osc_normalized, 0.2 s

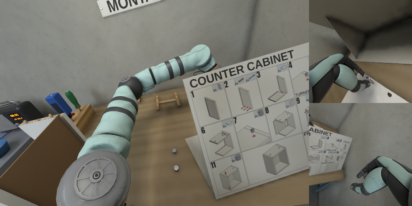R 459 -85 382, 0 0 -100, 99 17 0, 9, tips 13 24 105, 13 55 106, 5 37 63. L 598 282 63, -5 -5 -100, -47 88 -2, 9, tips 13 -24 105, 13 -55 106, 5 -37 62. Base. Head 56 26. Camera 187 78 387, 36 75 -55, 80 -55 -22

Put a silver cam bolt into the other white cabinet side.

[0.000, 0.000, 0.000, 0.000, 0.000, 0.000, 0.78, 0.000, 0.000, 0.000, 0.000, 0.000, 0.000, 0.000, 0.000, 0.000, -0.013, -0.006, 0.000, 0.116, -0.096, 0.012, 0.80, 0.000, -0.008, 0.000, 0.001, 0.009, 0.000, 0.000, 0.000, 0.000, 0.000, 0.000, 0.000, 0.000, 0.000]
